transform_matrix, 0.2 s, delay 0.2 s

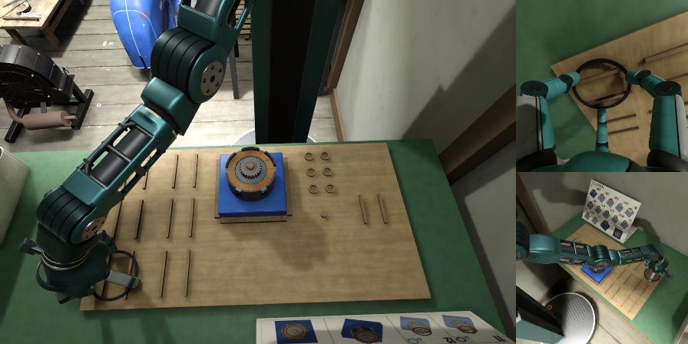R 639 -223 856, -1 1 -100, -83 56 1, 79, tips 0 -46 152, 42 24 152, -43 25 153. Base. Camera 645 93 1450, -45 -12 -89, -24 97 -1
matrix: -0.560 -0.829 -0.009 0.639 -0.829 0.560 0.007 -0.223 0.000 0.012 -1.000 0.856; gripper: 0.079; thumb: 0.000 -0.046 0.152; index: 0.042 0.024 0.152; middle: -0.043 0.025 0.153
base: 0.000 0.000 0.000

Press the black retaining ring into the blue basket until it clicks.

matrix: -0.560 -0.829 -0.012 0.639 -0.829 0.560 0.007 -0.223 0.001 0.013 -1.000 0.871; gripper: 0.065; thumb: 0.000 -0.032 0.149; index: 0.021 0.012 0.147; middle: -0.021 0.012 0.148
